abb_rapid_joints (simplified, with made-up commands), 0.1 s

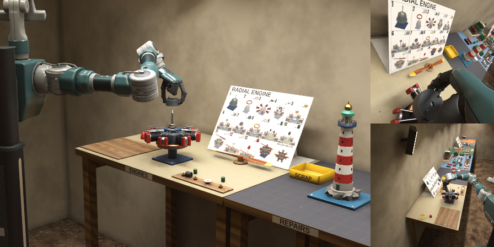R joints 99 98 -82 117 -121 117 -82, 337 -527 1030, -2 1 -100, -4 -100 -1, 52, tips 15 12 124, 24 79 126, 6 79 125, -10 43 56, -22 42 51. Torso joints 638. Base. Camera -1795 -1160 1433, 94 26 -22, 26 -96 0
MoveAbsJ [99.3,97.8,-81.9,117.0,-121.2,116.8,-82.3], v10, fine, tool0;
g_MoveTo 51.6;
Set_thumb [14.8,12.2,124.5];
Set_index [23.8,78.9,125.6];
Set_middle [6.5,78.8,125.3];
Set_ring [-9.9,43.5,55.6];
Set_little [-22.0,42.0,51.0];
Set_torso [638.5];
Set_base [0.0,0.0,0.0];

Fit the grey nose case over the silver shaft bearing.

MoveAbsJ [83.3,100.9,-66.1,118.1,-118.0,117.1,-79.1], v800, fine, tool0;
g_MoveTo 37.1;
Set_thumb [15.9,31.1,122.3];
Set_index [22.7,69.6,124.6];
Set_middle [6.4,69.4,123.4];
Set_ring [-10.1,42.9,55.7];
Set_little [-21.6,42.0,51.1];
Set_base [-0.1,-0.2,0.0];
